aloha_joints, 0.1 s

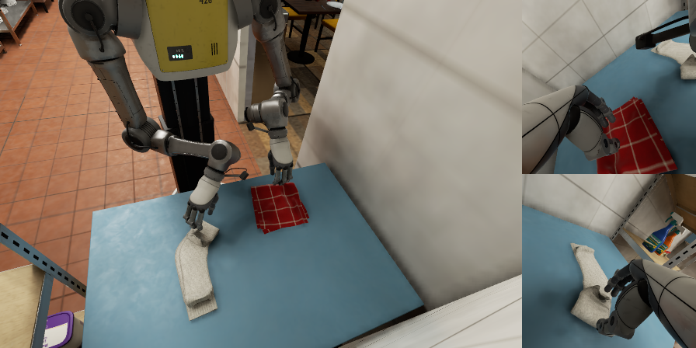R joints 0 -1 -46 98 -46 -106 93, 439 -114 912, 7 -12 -99, 53 -84 14, 50, tips 13 18 134, 25 84 135, 7 84 135, -11 84 132. L joints -2 30 -45 133 -7 -82 45, 417 162 973, 0 0 -100, -99 14 0, 28, tips 15 -28 134, 25 -73 136, 7 -73 135, -11 -73 132. Torso joints 930. Base. Camera 872 -219 1642, -54 38 -75, 48 87 10
[-0.042, 0.523, -0.787, 2.323, -0.117, -1.432, 0.787, 0.27, 0.015, -0.028, 0.134, 0.025, -0.073, 0.136, 0.007, -0.073, 0.135, -0.011, -0.073, 0.132, 0.003, -0.018, -0.801, 1.706, -0.804, -1.846, 1.629, 0.48, 0.013, 0.018, 0.134, 0.025, 0.084, 0.135, 0.007, 0.084, 0.135, -0.011, 0.084, 0.132, 0.930, 0.000, 0.000, 0.000]

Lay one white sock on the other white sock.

[-0.041, 0.523, -0.787, 2.323, -0.117, -1.432, 0.787, 0.28, 0.015, -0.028, 0.134, 0.025, -0.073, 0.136, 0.007, -0.073, 0.135, -0.011, -0.073, 0.132, 0.000, -0.016, -0.800, 1.681, -0.801, -1.824, 1.649, 0.48, 0.014, 0.018, 0.134, 0.025, 0.084, 0.135, 0.007, 0.084, 0.135, -0.011, 0.083, 0.132, 0.929, 0.000, 0.000, -0.001]
